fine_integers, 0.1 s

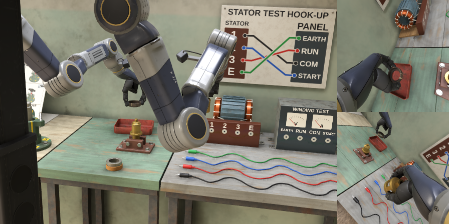R 437 -286 207, 0 0 -100, 84 55 0, 39, tips 15 19 124, 23 73 125, 6 73 126, -10 43 56, -22 42 51. L 628 54 131, 0 0 -100, -85 52 0, 45, tips 15 -14 124, 24 -75 125, 6 -75 126, -10 -42 56, -22 -42 51. Base. Camera -718 -680 548, 88 39 -28, 41 -91 3
43736,-28612,20744,14957,27614,17,3926,1538,1877,12424,2339,7301,12538,578,7304,12584,-1032,4293,5614,-2206,4203,5094,62759,5358,13052,15351,-27362,-40,4545,1505,-1437,12442,2388,-7491,12532,578,-7473,12560,-1020,-4220,5598,-2201,-4176,5133,0,0,0

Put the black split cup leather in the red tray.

43725,-28617,20822,14956,27618,16,2472,1753,5268,11333,2120,5330,11959,590,5663,12036,-1066,4241,5594,-2167,4203,5083,64970,6616,10764,15401,-27405,24,3067,1613,-3348,12143,2273,-6558,12330,579,-6443,12258,-1018,-4323,5568,-2165,-4171,5118,-15,6,0
